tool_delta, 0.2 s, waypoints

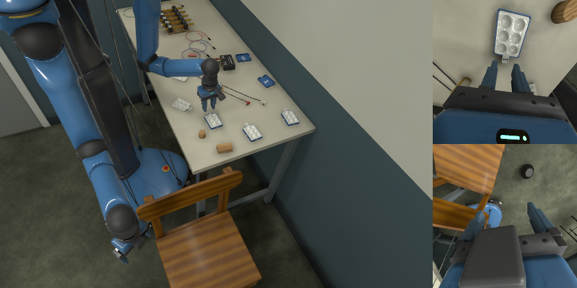R -206 941 284, 0 100 0, -56 0 -83, 94. L 17 951 923, 0 100 0, -90 0 -43, 32. Base. Camera 1000, 4 80 60, 100 -6 0

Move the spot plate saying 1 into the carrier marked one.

R500500500 L500499516500501500500 B500500500
